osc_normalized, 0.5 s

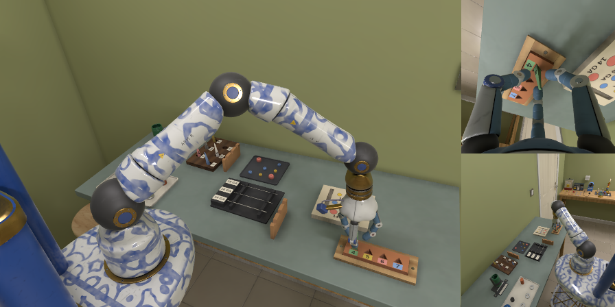R 408 -441 879, 0 -8 -100, 100 2 0, 29, tips 0 -23 147, 19 11 146, -19 11 146. Base. Camera -256 -523 1589, 69 47 -56, 51 -86 -10

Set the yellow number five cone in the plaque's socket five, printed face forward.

[0.080, 0.177, 0.309, -0.011, 0.014, 0.159, 0.54, 0.000, 0.000, 0.000, 0.000, 0.000, 0.000, 0.000, 0.000, 0.000, 0.000, 0.000, 0.000]
